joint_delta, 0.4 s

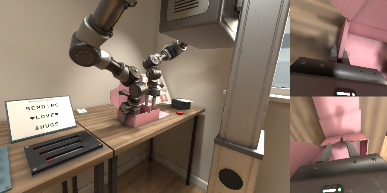R joints 66 19 -109 103 -67 -33 82, 397 -134 76, 9 0 -100, -100 0 -9, 46. L joints 53 11 -112 95 -56 -66 -15, 402 73 22, 47 0 -88, -1 -100 0, 9. Torso joints 916. Base. Camera -147 540 299, 65 -74 -19, -75 -66 5

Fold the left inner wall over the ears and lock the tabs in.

R509487507511476511529503 L498499491506511469504497 T499
